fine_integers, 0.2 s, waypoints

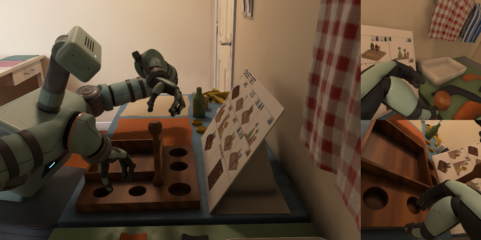R 423 -191 79, 3 1 -100, 43 90 2, 36, tips 13 15 104, 18 64 105, 4 64 105. L 507 -61 219, -15 -85 -51, -98 17 0, 45, tips 13 -11 105, 18 -68 105, 4 -70 105. Base. Camera 671 -783 482, -15 92 -37, 99 15 -2
42257,-19134,7882,6914,30403,264,3618,1282,1541,10430,1757,6429,10526,361,6409,10537,50692,-6094,21895,14275,-17003,8081,4516,1302,-1106,10453,1782,-6781,10536,376,-6985,10495,0,0,0

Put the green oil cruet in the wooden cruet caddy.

42075,-22252,10442,7307,29718,891,3984,1287,1332,10406,1754,6592,10509,364,6552,10522,50652,-2423,22822,15227,-17751,7366,4501,1302,-1006,10453,1782,-6881,10536,376,-6914,10494,0,2,0
